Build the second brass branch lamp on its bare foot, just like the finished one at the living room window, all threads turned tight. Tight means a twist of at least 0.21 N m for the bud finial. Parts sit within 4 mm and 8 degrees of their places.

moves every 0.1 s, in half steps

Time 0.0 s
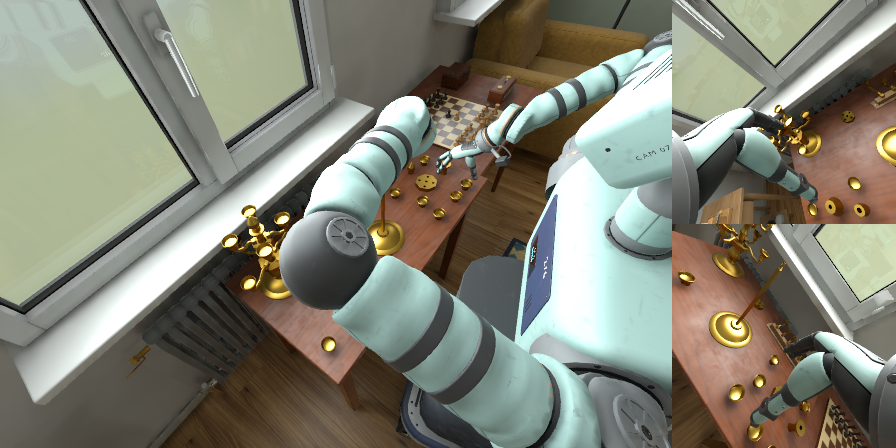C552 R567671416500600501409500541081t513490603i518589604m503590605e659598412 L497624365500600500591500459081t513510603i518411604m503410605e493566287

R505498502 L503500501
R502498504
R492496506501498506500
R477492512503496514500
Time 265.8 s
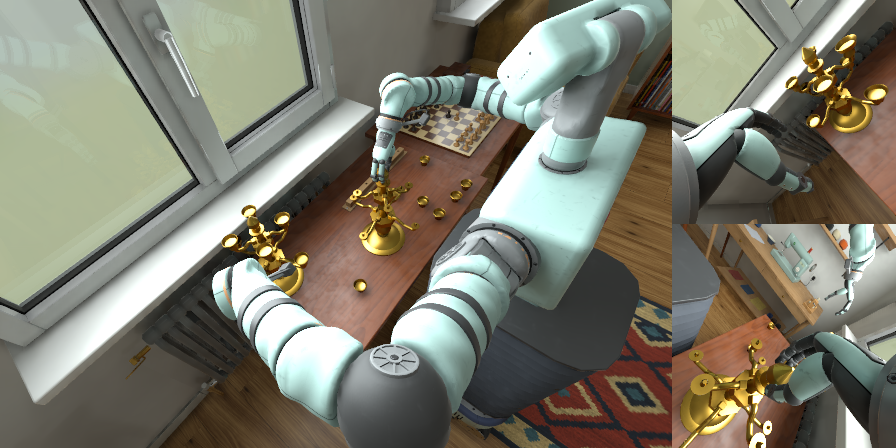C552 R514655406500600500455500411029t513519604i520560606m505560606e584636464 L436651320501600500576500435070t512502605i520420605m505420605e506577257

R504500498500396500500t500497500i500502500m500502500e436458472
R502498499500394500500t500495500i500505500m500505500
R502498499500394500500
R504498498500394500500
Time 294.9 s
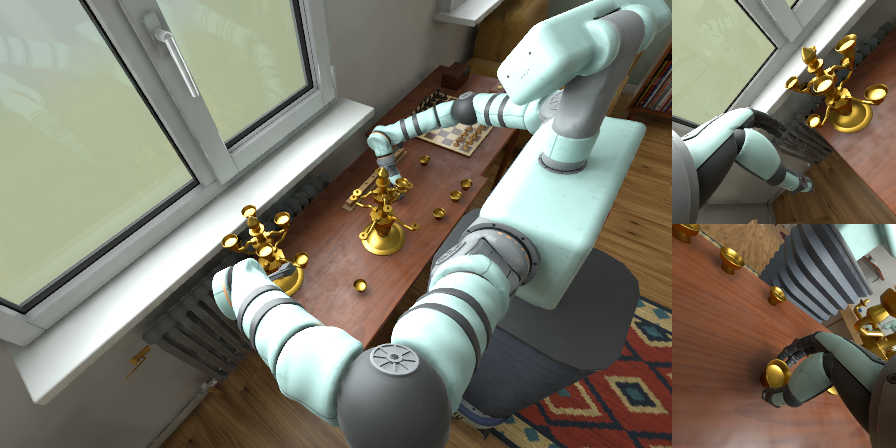C552 R529723451500600500535500406040t513514604i520569606m505565605e586649460 L436651320501600500576500435070t512502605i520420605m505420605e506577257

Ri500496500m500495500
Rt500504500i500495500m500495500
Rt500499500i500495500m500495500
Ri500494500m500500499
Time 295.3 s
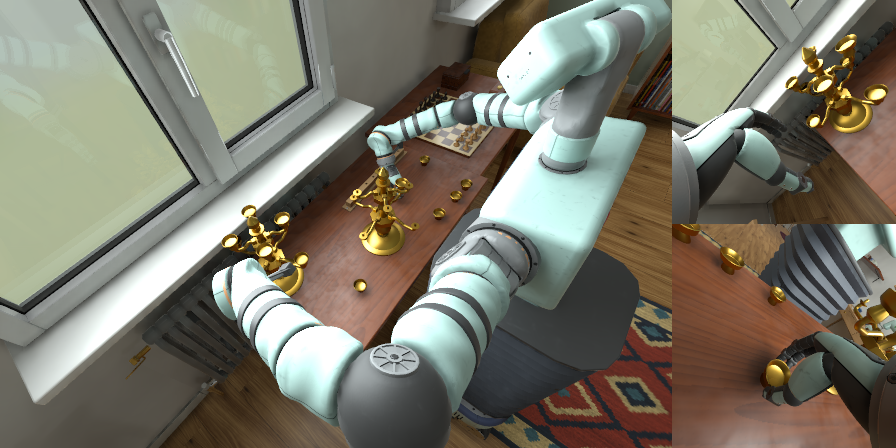C552 R529723451500600500535500406034t513515605i520563606m505560606e586649460 L436651320501600500576500435070t512502605i520420605m505420605e506577257

Ri500494500
Ri500493500m500501500
Rt500503500i500498499m500499500
Rt500508499i499498499m500497500
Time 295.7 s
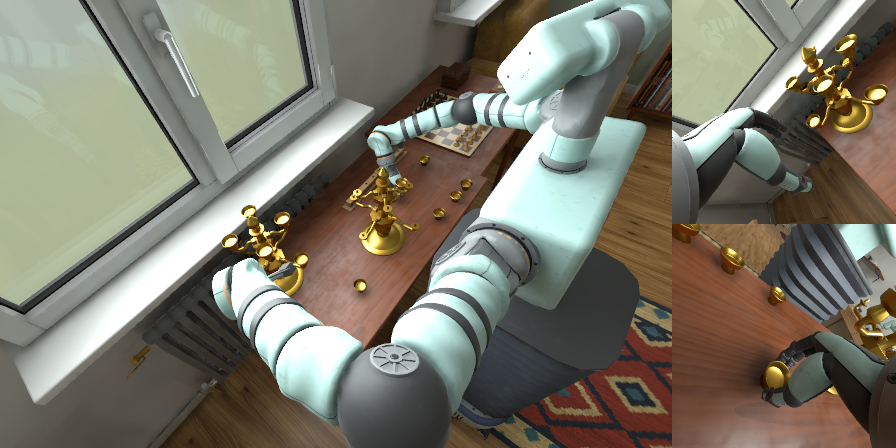C552 R529723451500600500535500406033t513514605i520559606m505561605e586649460 L436651320501600500576500435070t512502605i520420605m505420605e506577257

Rt500507499
Ri500497499m500497499
Rt501506499i500496499m500496499
R506496499t501507499i500495499
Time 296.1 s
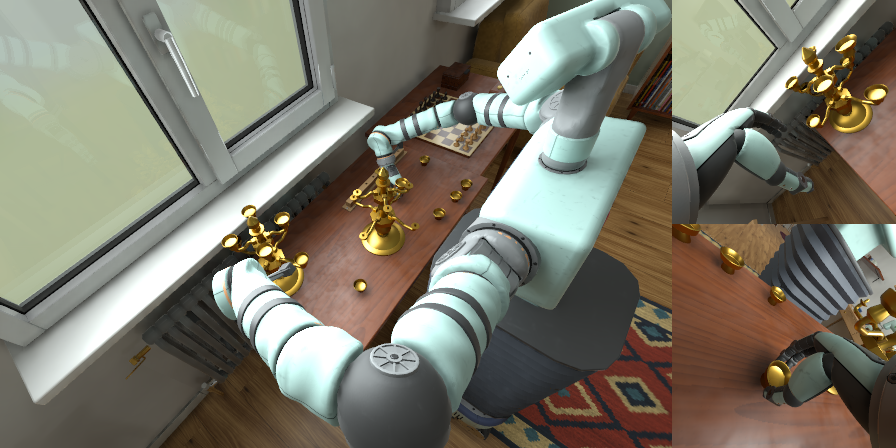C552 R529723451500600500535500406031t513516604i520559605m505560605e586649460 L436651320501600500576500435070t512502605i520420605m505420605e506577257

R506482499t501508499
R505466497500502500500
R505464497
R505470497m500496499
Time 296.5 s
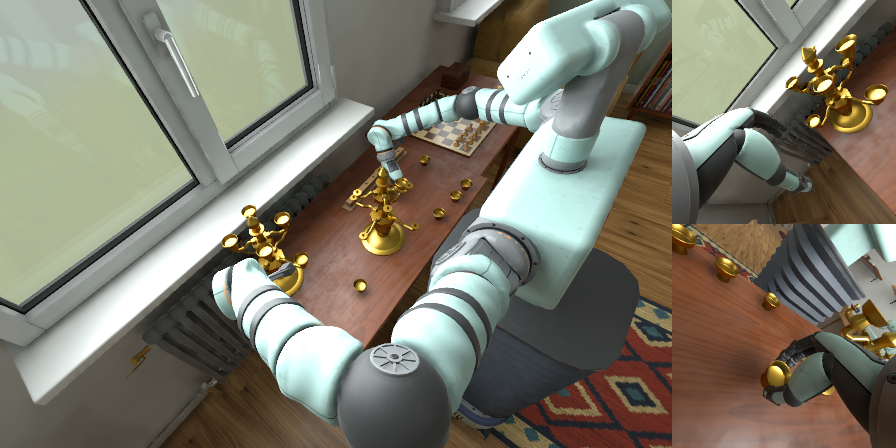C552 R529717451499600500534501406030t513516604i520558605m505560605e588646462 L436651320501600500576500435070t512502605i520420605m505420605e506577257

R506482499t500509499
Rt501511498i499495499m500495498
R504498498
hold
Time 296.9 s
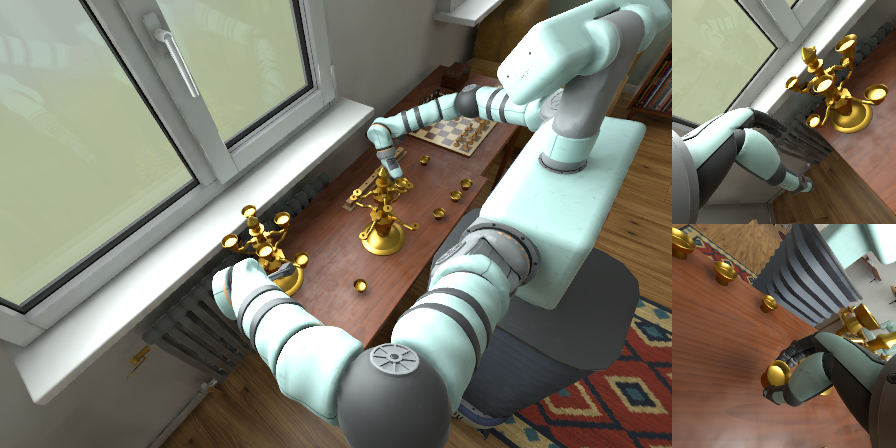C552 R529715451500600500534500406030t513517604i520558605m505560605e588645463 L436651320501600500576500435070t512502605i520420605m505420605e506577257

R503496496m500495499
R494484492500506500500e475506486
R478470489500512500500
R462450483500518500500
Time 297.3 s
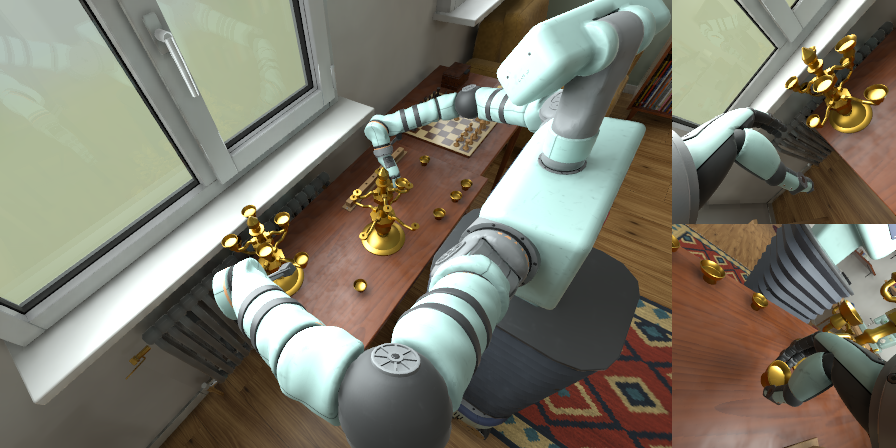C552 R525711450500600500528500404030t513517604i520558605m505560605e587645462 L436651320501600500576500435070t512502605i520420605m505420605e506577257

R448430477502522499500
R438418471500526500500
R434416469500526500500
R433418462500526500500
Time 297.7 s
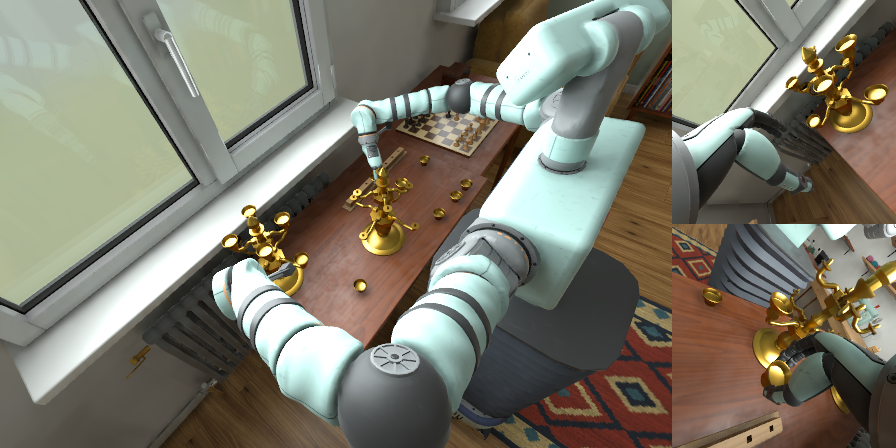C552 R510693444501600501510501400030t513517604i520558605m505560605e580639461 L436651320501600500576500435070t512502605i520420605m505420605e506577257

R433424453500524500500
R438438442500522500500
R445454432499520503500
R458478432499516503500
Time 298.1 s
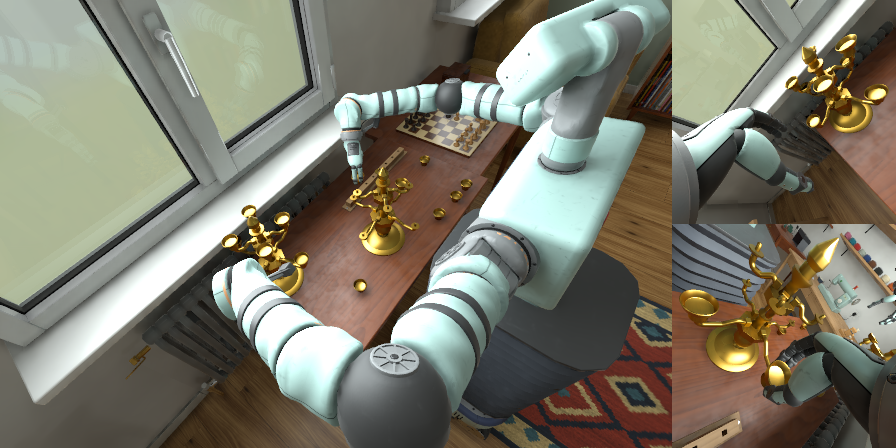C552 R495681431501600501494501400030t513517604i520558605m505560605e570634455 L436651320501600500576500435070t512502605i520420605m505420605e506577257

R474498437498510501500
R489510452500506500500
R500510469
R505506484499500503500
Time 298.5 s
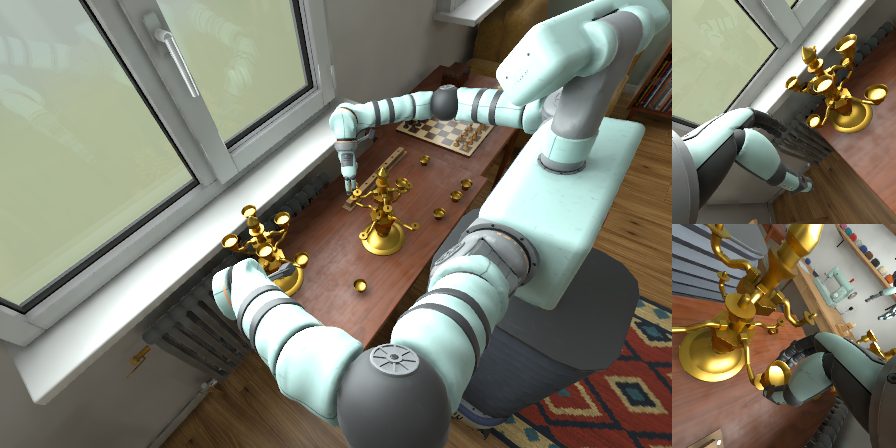C552 R492683422502600501490501401030t513517604i520558605m505560605e566636451 L436651320501600500576500435070t512502605i520420605m505420605e506577257

hold
hold
R505498497
hold
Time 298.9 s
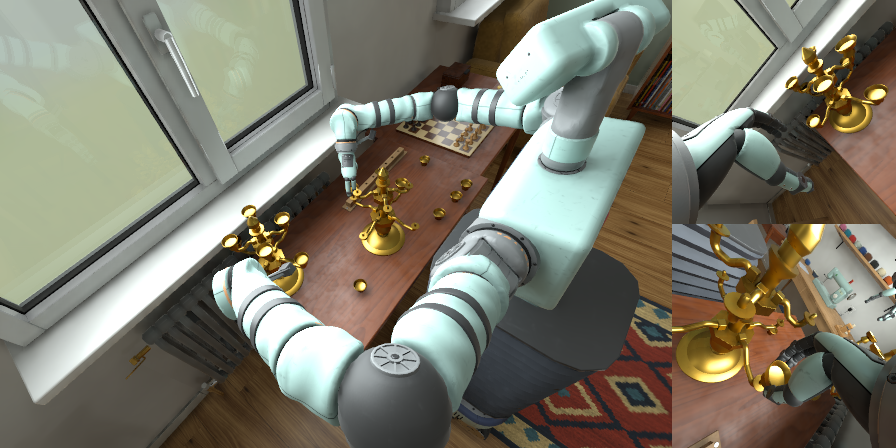C552 R492683422501600501490501401030t513517604i520558605m505560605e566636450 L436651320501600500576500435070t512502605i520420605m505420605e506577257

hold
R508500498
hold
hold
R506508499500502500500
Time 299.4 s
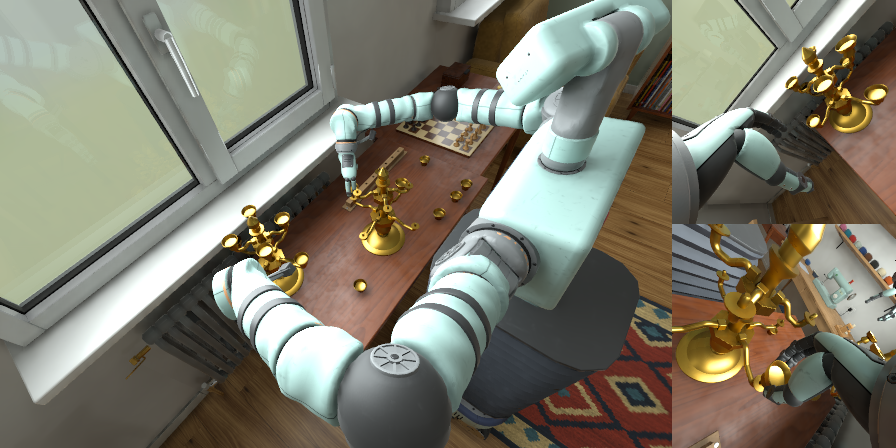C552 R492683422501600501490501401030t513517604i520558605m505560605e566637450 L436651320501600500576500435070t512502605i520420605m505420605e506577257

R507518501498502501500
R509520500
R508518498
R508510498
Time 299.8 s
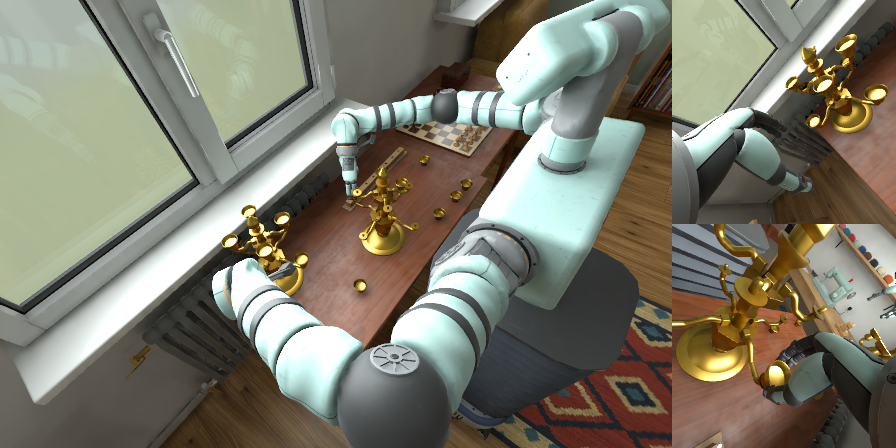C552 R492687422501600500489500401030t513517604i520558605m505560605e566639450 L436651320501600500576500435070t512502605i520420605m505420605e506577257

R508502498501500502500
hold
hold
hold
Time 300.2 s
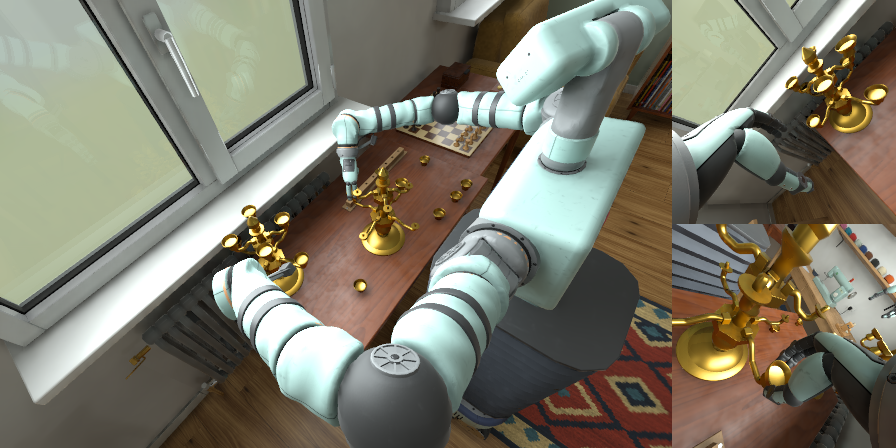C552 R492688422500600500489500401030t513517604i520558605m505560605e567639450 L436651320501600500576500435070t512502605i520420605m505420605e506577257

R505500497t500505499i500497500m500497499
Rt500499500i500499500m500499500
Ri500501500m500501500
Rt500499500i500502500m500502500
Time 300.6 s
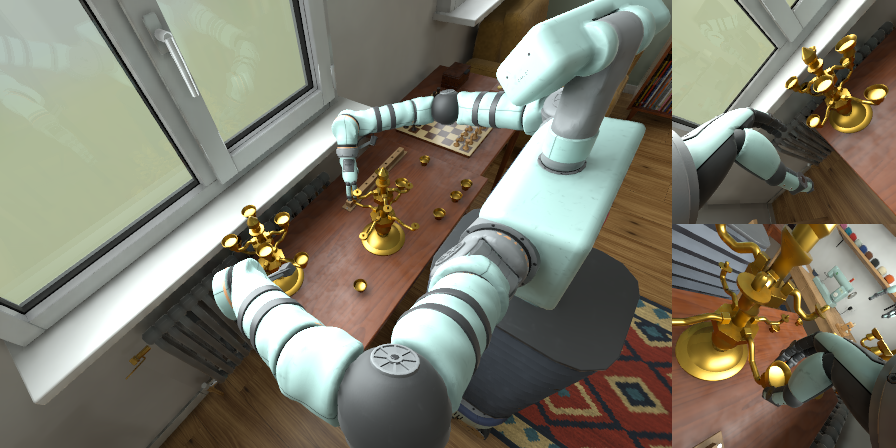C552 R492688422500600500489500401032t513515604i521559605m505560605e567639450 L436651320501600500576500435070t512502605i520420605m505420605e506577257

Rt500499500i500503500m500503500
Rt500498500i500503500m500503500
Rt500492500i500510500m500509500
Rt500492500i500511500m500509500
Rm500507500
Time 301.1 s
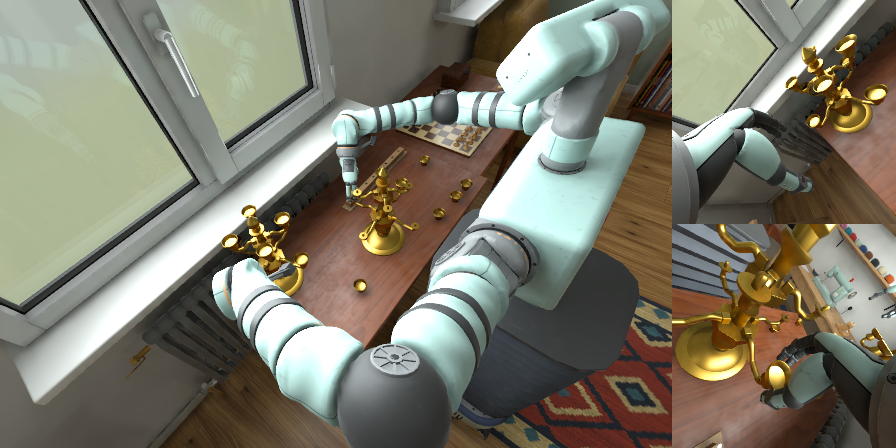C552 R492688422500600500489500401047t513509604i521568606m505569605e567639450 L436651320501600500576500435070t512502605i520420605m505420605e506577257

hold
Rt500499500
hold
R506490499i499500500
R508478498
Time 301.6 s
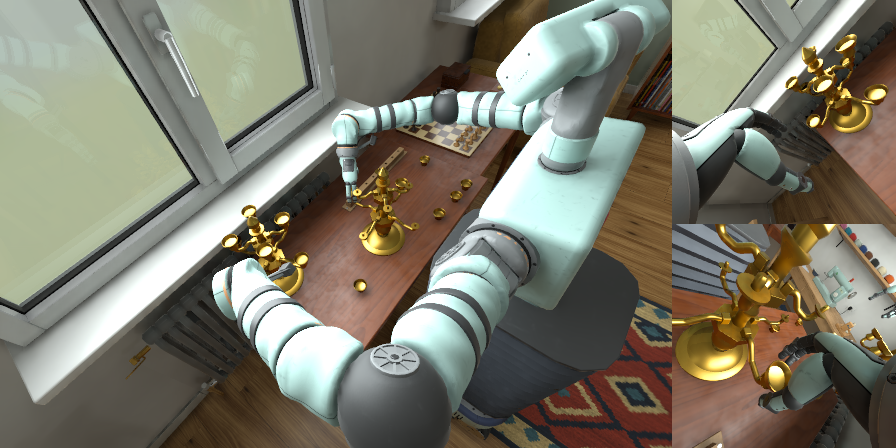C552 R492687422500600500489500401053t513506604i520572605m505572605e567639450 L436651320501600500576500435070t512502605i520420605m505420605e506577257

R508472498
R507472501
R507480501
hold
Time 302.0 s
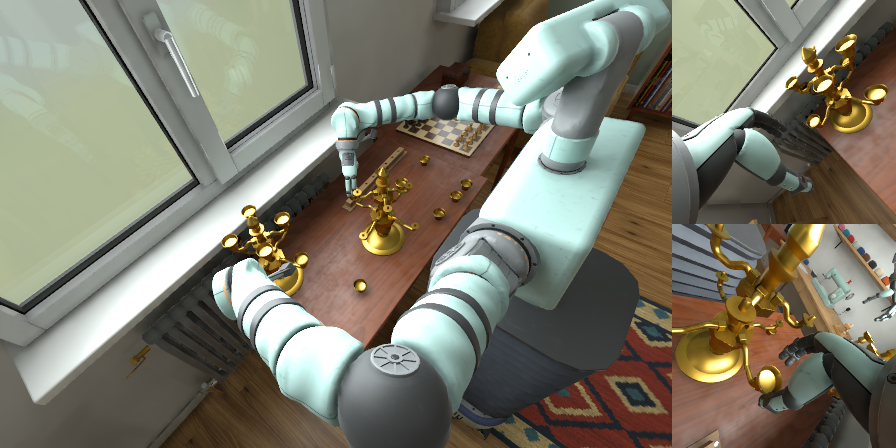C552 R492682422500600500489500401053t513506604i520572605m505572605e567636451 L436651320501600500576500435070t512502605i520420605m505420605e506577257

hold
hold
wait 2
R513484516500498500500t500498500i500502500m500503500
R519468537500494500500
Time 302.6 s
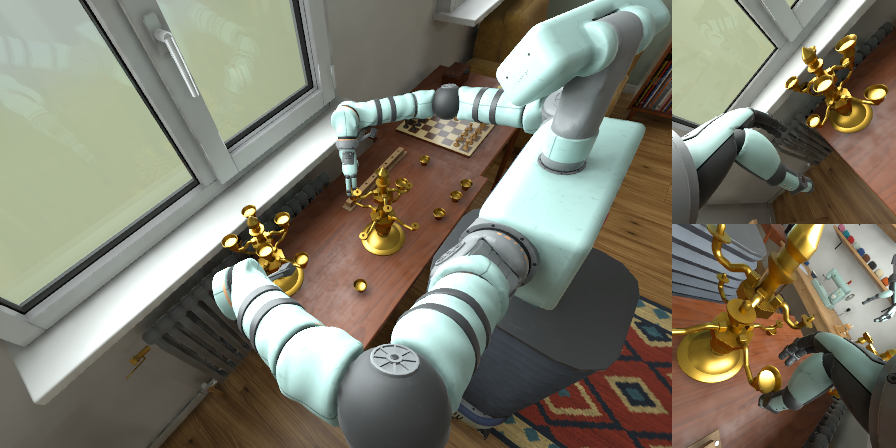C552 R493680424500600500490500401054t513506604i520572605m505572605e567635452 L436651320501600500576500435070t512502605i520420605m505420605e506577257

R533452560500490500500
R550444575500486500500i500501500
R573450577500482500500e528468528
R596466568500482500500
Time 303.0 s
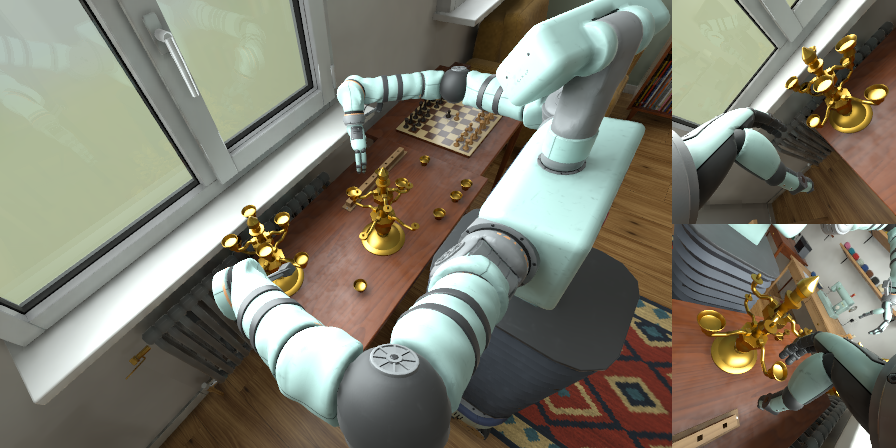C552 R502670439499600501500501400057t513504604i520574605m505574605e575628460 L436651320501600500576500435070t512502605i520420605m505420605e506577257

R613492545499482498500
R622516523499482498500
R623538502499482498500
R616554485499484498500
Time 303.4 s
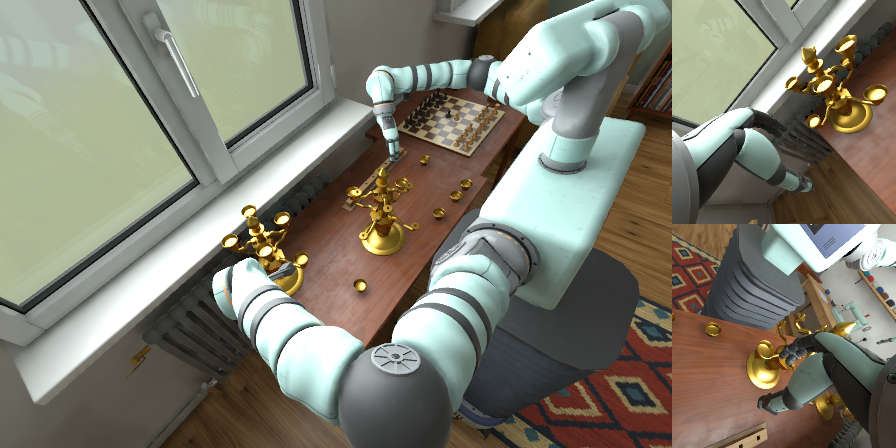C552 R527672445499600501513501401057t513504604i520574605m505574605e596629470 L436651320501600500576500435070t512502605i520420605m505420605e506577257

R610568473498486496500
R601576464498488496500
R593584459499488498500
R584588454499488498500
